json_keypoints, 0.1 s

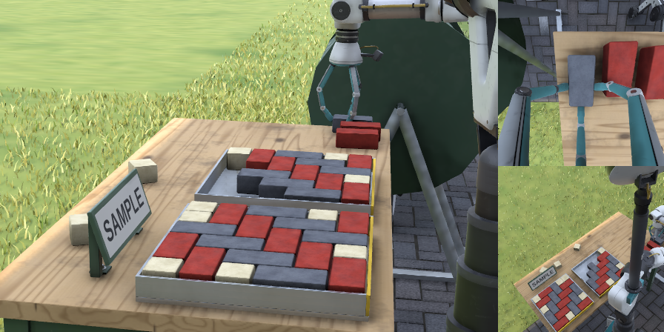R 182 -762 36, 0 0 -100, 65 76 0, 50, tips 0 -32 198, 28 18 199, -26 15 198. Base. Camera 502 1377 518, -3 -96 -28, -100 3 2
{"arm": {"points": [182.1, -762.6, 155.5, 159.1, -788.9, 35.5, 204.7, -735.5, 35.6], "thumb": [0.0, -32.3, 198.3], "index": [27.5, 17.8, 199.0], "middle": [-25.6, 14.8, 198.3]}, "base": [0.0, 0.0, 0.000]}

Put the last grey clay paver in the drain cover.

{"arm": {"points": [182.1, -762.5, 165.1, 164.4, -782.8, 45.1, 199.6, -741.6, 45.2], "thumb": [0.0, -7.8, 191.9], "index": [-2.5, -5.2, 186.9], "middle": [2.6, -1.2, 187.9]}}
